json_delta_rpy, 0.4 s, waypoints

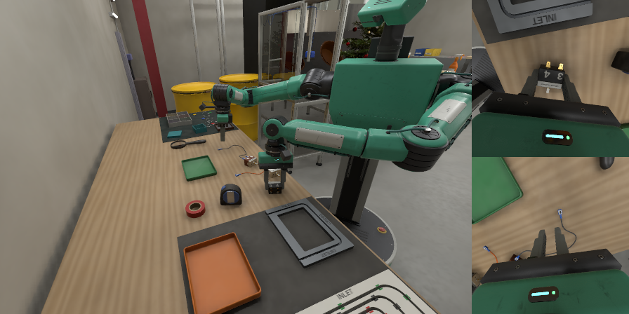R 383 -565 77, 5 -5 -100, -79 -62 -1, 18. L 538 -226 23, 14 9 -99, 55 -83 1, 45. Camera 1108 10 479, -72 -50 -48, -55 83 -4

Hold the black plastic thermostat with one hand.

{"right": {"position": {"x": 0.1, "y": 0.0, "z": -0.1}}, "left": {"position": {"x": 3.0, "y": -11.2, "z": 18.5}, "rotation": {"roll": 0.1, "pitch": 0.1, "yaw": -28.3}, "grip": 0.29}}
